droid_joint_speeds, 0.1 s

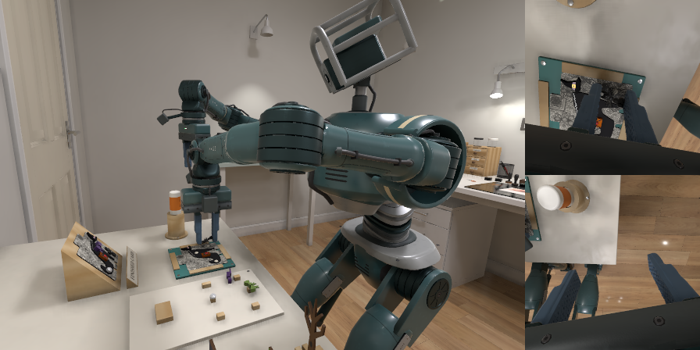R joints 108 50 -86 105 -73 104 -142, 424 -218 177, 0 0 -100, 33 -94 0, 80. L joints 100 9 -101 91 99 -80 -7, 424 -33 30, 1 0 -100, -100 -4 -1, 27. Torso joints 264. Base. Camera 526 594 315, -35 -91 -20, -93 36 2

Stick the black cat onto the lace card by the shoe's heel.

[0.00, 0.00, 0.00, 0.00, 0.00, 0.00, 0.00, 0.27, -0.05, 0.02, -0.04, 0.03, -0.06, 0.05, 0.02, 0.79, 0.000, 0.000, 0.000, 0.00]
